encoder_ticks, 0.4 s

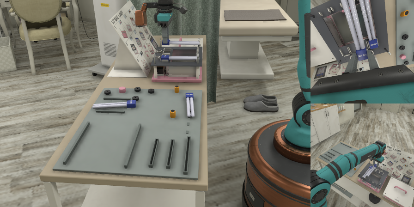R joints -15 5 98 0 77 -5, 678 170 164, 0 1 -100, -35 94 1, 29. Camera -35 1363 610, 48 -73 -48, -85 -53 -5
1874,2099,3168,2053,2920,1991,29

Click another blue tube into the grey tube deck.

1907,2114,3198,2050,2877,1917,19
